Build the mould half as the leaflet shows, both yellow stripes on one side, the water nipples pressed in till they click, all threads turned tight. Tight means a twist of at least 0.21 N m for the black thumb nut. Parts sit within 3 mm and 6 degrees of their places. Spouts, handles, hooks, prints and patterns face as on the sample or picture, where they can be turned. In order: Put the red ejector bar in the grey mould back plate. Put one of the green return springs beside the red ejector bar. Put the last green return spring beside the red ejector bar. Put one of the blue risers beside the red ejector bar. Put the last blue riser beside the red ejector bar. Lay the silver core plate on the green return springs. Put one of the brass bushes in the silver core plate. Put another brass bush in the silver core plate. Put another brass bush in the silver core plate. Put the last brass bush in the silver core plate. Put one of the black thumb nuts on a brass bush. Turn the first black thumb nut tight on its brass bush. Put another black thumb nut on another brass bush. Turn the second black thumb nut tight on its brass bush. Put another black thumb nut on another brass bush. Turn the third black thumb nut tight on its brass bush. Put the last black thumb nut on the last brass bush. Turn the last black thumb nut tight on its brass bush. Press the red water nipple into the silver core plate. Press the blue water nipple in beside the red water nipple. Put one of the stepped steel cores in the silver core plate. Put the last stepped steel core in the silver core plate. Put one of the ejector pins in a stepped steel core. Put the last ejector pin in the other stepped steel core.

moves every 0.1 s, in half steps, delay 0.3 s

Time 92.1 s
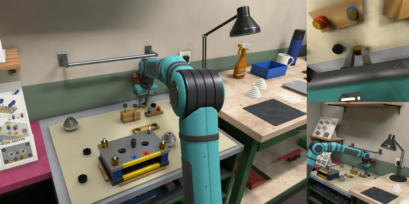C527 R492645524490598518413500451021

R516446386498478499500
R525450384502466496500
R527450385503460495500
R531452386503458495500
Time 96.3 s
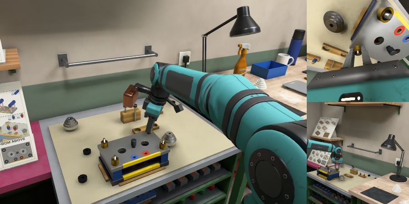C527 R500627438480598506473500404021

hold
hold
hold
hold
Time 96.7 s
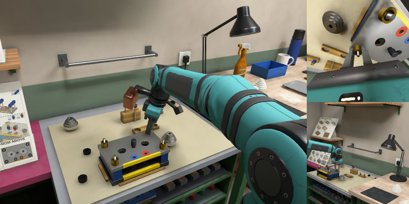C527 R500629438480598506473500404034

hold
R499482497
R497464496500498500500
R480442495503488499500
R458436491504474495515
R424448484507452490500
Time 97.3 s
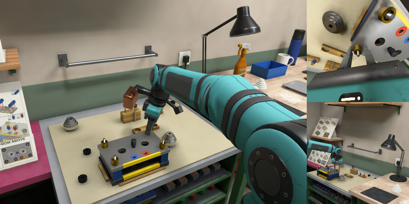C527 R500626437480598506473500404034

R395470480509434486500
R379494477507422485500
R374508477507420485500
R375518475504420486500
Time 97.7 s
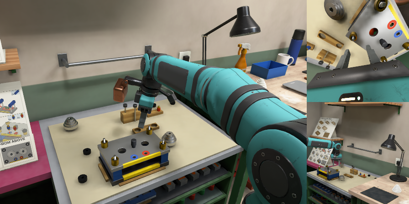C527 R488617435484599505498505400049

R375526475503420488500
R377534476501422487500
R380544477501424489500
R392558481500432491500
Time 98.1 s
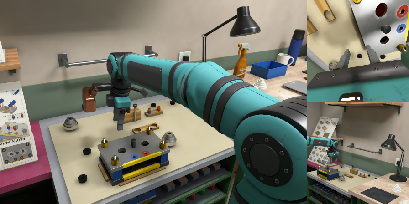C527 R466620431492600502547506412049

R411572483499442493500
R441574486498460495500
R468564492499478497500
R489542495
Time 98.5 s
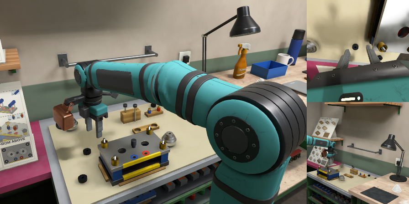C527 R446630428499600501580501440049

R496522498
hold
R501502498
hold
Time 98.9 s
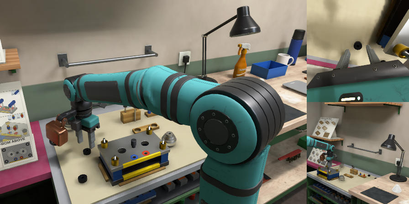C527 R441639427500600500586500449049

hold
hold
R501506498
R501516498
R502530501
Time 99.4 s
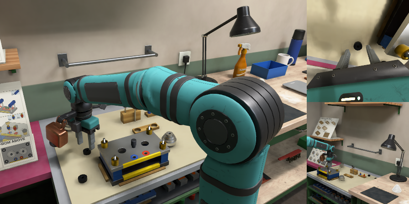C527 R441640427500600500586500448049

R502536501
R503532499
R501522498
R501510498
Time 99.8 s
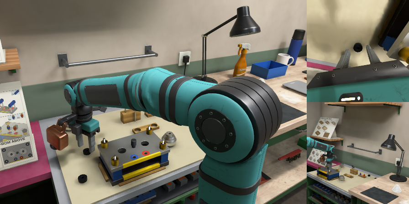C527 R441645427500600500586500448049

hold
hold
R501498498500498500460
R501498498500498500460
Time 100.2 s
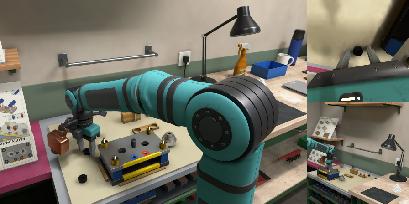C527 R442648427500600500586500448049

R501498498500500500465
hold
hold
hold
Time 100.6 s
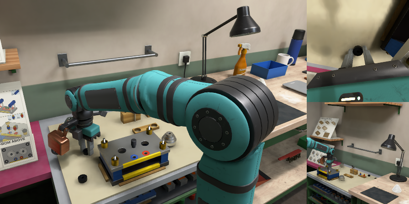C527 R442648427500600500586500449029

hold
hold
R501500498
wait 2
R501486498
R504468497500496500500
R512438492500480500500
R521414488500462500500
R533396480500446500500
R540388475500438500500
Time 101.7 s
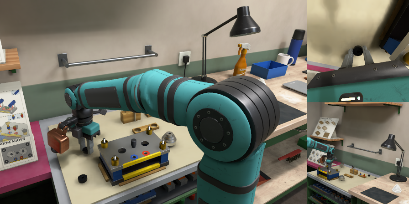C527 R442643427500600500588500452029

R552392469500434500500
R558402465500430500500
R564432462499424497500
R562464462499422497500
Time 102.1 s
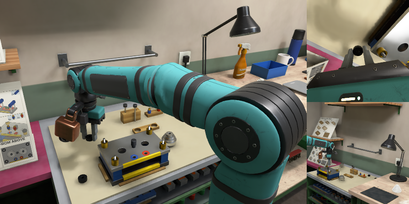C527 R449624423499600500599501487029

R547498471501434498500
R531516481500452500500
R516518490500472500500
R509514495500484500500
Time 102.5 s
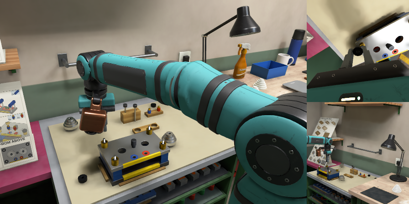C527 R459616416500600500595500533029

hold
hold
hold
hold
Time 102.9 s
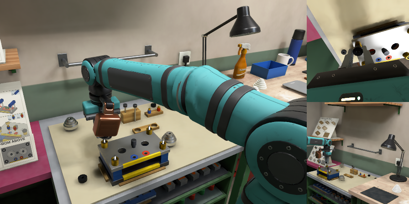C527 R461619415500600500589500545029

R501502498
R502504496
R502508496
R503508499
R503510499
R503510499
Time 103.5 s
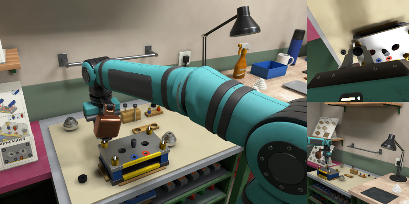C527 R461620415500600500589500545029

R501510498
R501508498
R501506498
R501506498
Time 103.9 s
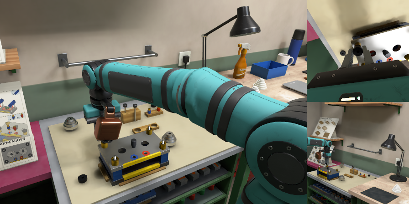C527 R462622415500600500589500545029

hold
hold
R501498498
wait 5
R501498498500546500500
R501498498500592500500
R501498498500624500500
